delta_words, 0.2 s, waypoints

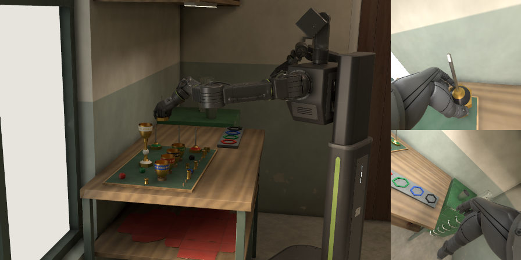R 451 365 2628, 0 100 0, -90 0 43, 81, tips 13 -10 103, 18 89 104, 3 90 105, -11 90 102, -24 88 86. L -146 475 2248, -19 88 44, 92 1 38, 31, tips 13 -9 105, 12 -68 105, 5 -38 53, -8 -34 48, -18 -34 44. Base. Camera 1394, 0 23 97, 100 -1 0

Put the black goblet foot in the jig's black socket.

R right 0t500500500 L right 39 down 9 away 62 cw 10 close 16t502476496i503523495m500500500r500500500l500500500 B500500500
